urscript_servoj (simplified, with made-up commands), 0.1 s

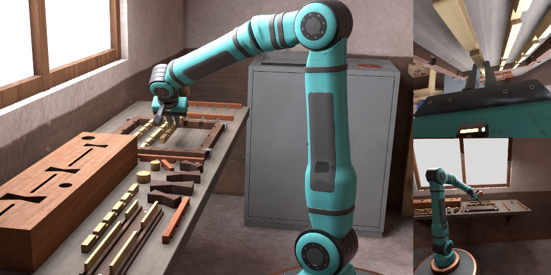R joints 34 0 116 -46 54 89, 509 -456 61, -10 -64 -77, 99 -14 0, 13. Camera 369 1407 546, 2 -96 -28, -100 -2 1
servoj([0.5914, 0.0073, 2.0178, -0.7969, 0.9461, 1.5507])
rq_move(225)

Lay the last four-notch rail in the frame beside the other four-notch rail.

servoj([0.5875, 0.0127, 2.0251, -0.7975, 0.9485, 1.5785])
rq_move(255)
